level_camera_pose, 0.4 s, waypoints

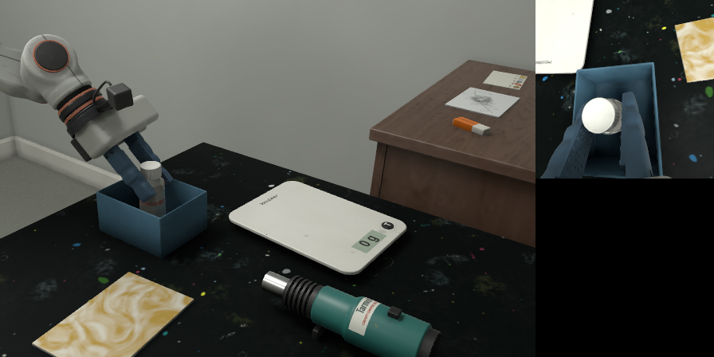R -146 363 679, 64 73 -25, -36 0 -93, 34. Camera 436, 2 44 90, 100 -5 0
R463591420564573475464500407034

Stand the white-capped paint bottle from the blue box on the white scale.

R466571420564573475464500407000
